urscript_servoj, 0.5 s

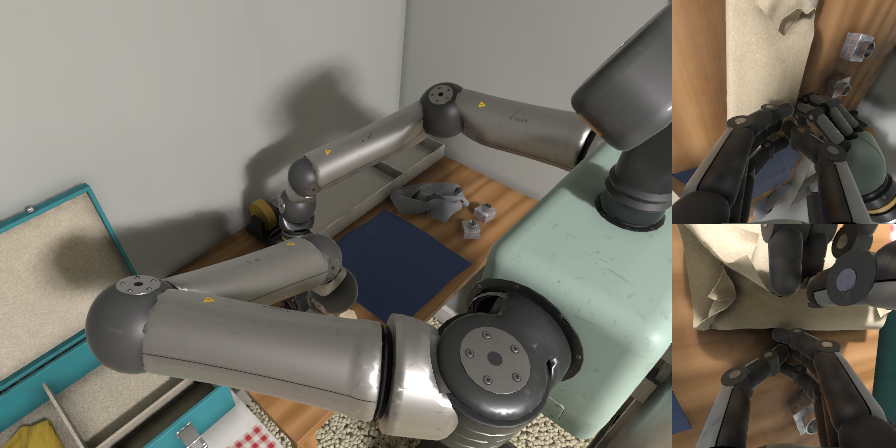R joints 89 -3 -117 62 -50 29 72, 538 121 23, -21 33 -92, 1 94 34, 0, tips 0 -3 143, 23 -3 144, 0 9 148, -23 -2 144. L joints 100 41 -121 134 -54 -42 -5, 470 132 80, 51 -15 -85, 86 8 50, 0, tips 0 6 146, 23 1 145, 0 -10 149, -23 0 145. Torso joints 703. Base. Camera -5 495 886, 53 -50 -69, -70 -71 -3
servoj([1.5597, -0.0547, -2.0356, 1.0868, -0.8789, 0.5125, 1.2555]) # right
rq_move(255) # right
set_thumb([0.000, -0.003, 0.143]) # right
set_index([0.023, -0.003, 0.144]) # right
set_middle([0.000, 0.009, 0.148]) # right
set_ring([-0.023, -0.002, 0.144]) # right
servoj([1.7378, 0.7100, -2.1131, 2.3390, -0.9464, -0.7266, -0.0820]) # left
rq_move(255) # left
set_thumb([0.000, 0.006, 0.146]) # left
set_index([0.023, 0.001, 0.145]) # left
set_middle([0.000, -0.010, 0.149]) # left
set_ring([-0.023, 0.000, 0.145]) # left
set_torso([0.703])
set_base([0.000, 0.000, 0.0000])

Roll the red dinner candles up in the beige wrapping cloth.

set_thumb([0.000, 0.004, 0.140]) # right
set_middle([0.000, -0.001, 0.144]) # right
servoj([1.7021, 0.7153, -2.1223, 2.3128, -0.9051, -0.7492, -0.1341]) # left
set_thumb([0.000, -0.002, 0.142]) # left
set_middle([0.000, 0.001, 0.144]) # left
set_base([0.000, 0.000, -0.0001])
